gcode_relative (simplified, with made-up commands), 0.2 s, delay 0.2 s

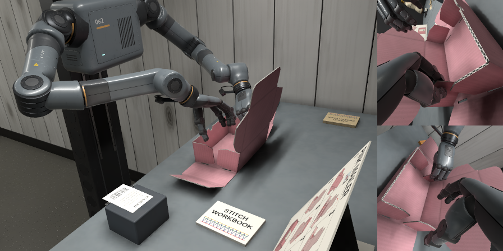R 557 -52 143, 35 3 -94, 17 98 10, 80, tips 17 -1 124, 28 94 125, 6 97 125, -17 94 121. L 578 160 59, 48 5 -88, -30 95 -11, 0, tips 17 -41 122, 24 -55 124, 6 -56 124, -13 -54 121. Base. Camera 1089 -874 627, -55 72 -43, 81 58 -8

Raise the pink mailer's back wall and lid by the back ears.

T1 G91 G1 X2.8 Y-0.4 Z-2.7 A-0.1 B-0.9 C-0.4 S68.5
T1 M100 (thumb) 0.0 2.0 0.0
T1 M100 (index) -0.1 -1.4 0.0
T1 M100 (middle) 0.0 -3.0 0.0
T1 M100 (ring) 0.2 -2.9 0.0
T2 G91 G1 X0.0 Y0.0 Z0.0 A0.0 B0.0 C0.0 S0.5
